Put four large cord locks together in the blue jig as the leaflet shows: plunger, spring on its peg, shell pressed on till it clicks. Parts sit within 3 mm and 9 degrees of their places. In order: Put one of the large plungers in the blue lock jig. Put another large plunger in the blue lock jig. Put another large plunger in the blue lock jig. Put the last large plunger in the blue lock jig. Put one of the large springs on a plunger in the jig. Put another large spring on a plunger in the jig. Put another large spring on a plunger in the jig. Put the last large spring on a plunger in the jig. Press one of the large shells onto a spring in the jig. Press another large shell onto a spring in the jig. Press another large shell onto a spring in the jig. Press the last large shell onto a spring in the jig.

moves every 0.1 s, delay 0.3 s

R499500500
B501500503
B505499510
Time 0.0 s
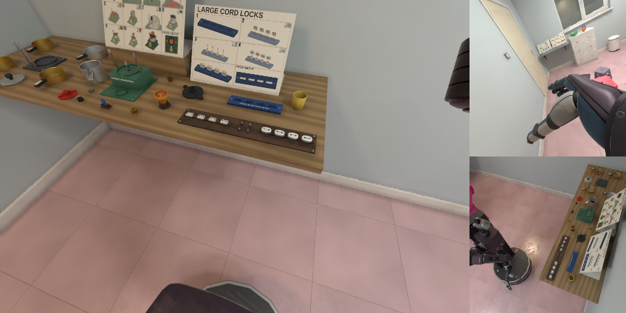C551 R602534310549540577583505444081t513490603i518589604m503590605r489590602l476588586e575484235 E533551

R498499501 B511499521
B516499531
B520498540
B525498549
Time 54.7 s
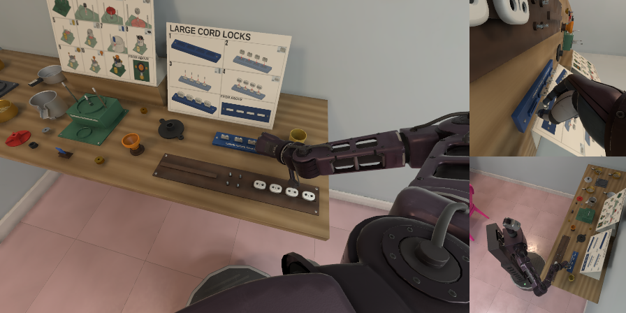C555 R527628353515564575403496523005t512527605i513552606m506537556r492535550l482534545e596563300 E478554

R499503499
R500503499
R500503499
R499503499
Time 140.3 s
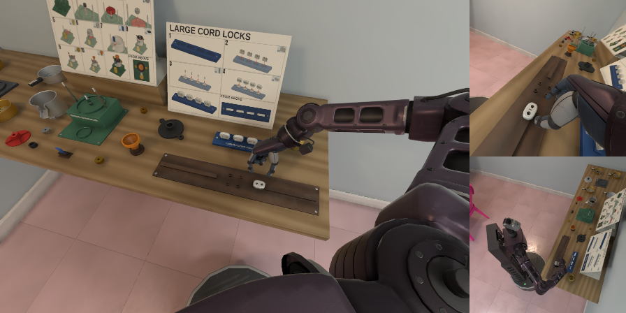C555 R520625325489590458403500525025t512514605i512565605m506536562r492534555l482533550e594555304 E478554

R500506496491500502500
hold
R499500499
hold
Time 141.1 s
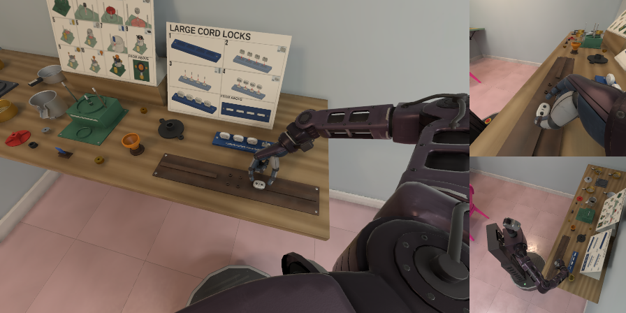C555 R520628321484577438403500525025t512514605i512565605m506536562r492534555l482533550e590560307 E478554

R498507500
R499506500
R499505499
hold
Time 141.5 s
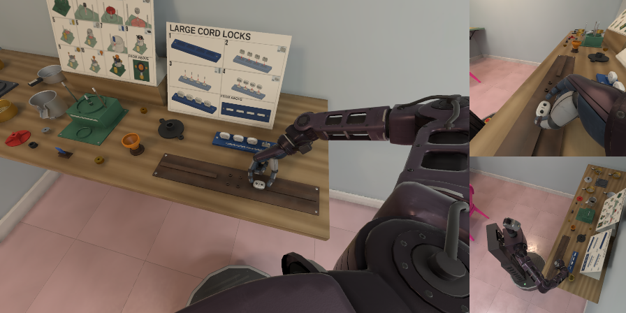C555 R520631321484577438403500525025t512514605i512565605m506536562r492534555l482533550e590561307 E478554

hold
Rt500505500i501494500
hold
Rt499505500i500494500
Rt499502499i500498499
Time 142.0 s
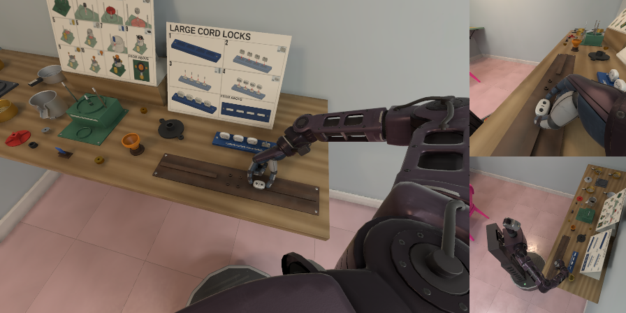C555 R520632321484577438403500525025t513514605i512565605m506536562r492534555l482533550e589562308 E478554

Rt499507499i500494499m500500499r500500499l500500499
Rt500511498i501491498m500500497r500500497l500500498
Rt500507499i501493499
Rt499504499i500495499m500500497l500500498
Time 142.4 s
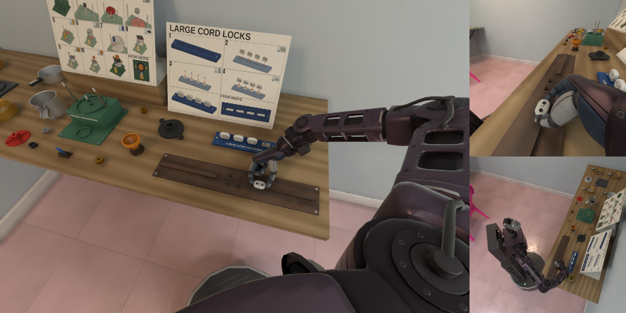C555 R520632321484577438403500525021t514515605i513561605m506536562r492534555l482533550e589562308 E478554

Rm500500497r500500498
Rl500501499
Ri501495499r500501499l500501499
hold
R500498500
R500495500501501500500
R499490499505500499500
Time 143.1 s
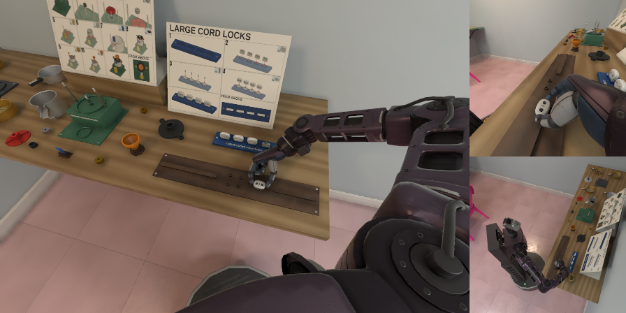C555 R520633321484577438403500525019t513517604i512561605m506537557r492534551l482533546e589562308 E478554

R499488498510500498500
R499489500514500496500
R500491503517500495500
R501492507518500495500
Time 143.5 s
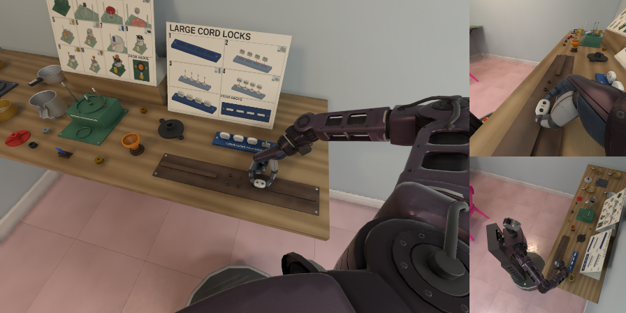C555 R520631321484579440403500525020t513516604i513560605m506536557r492535551l482534546e590561307 E478554

R501492509518499496500
R501492511518499496500
R502492512518500495500
R502493514518500495500
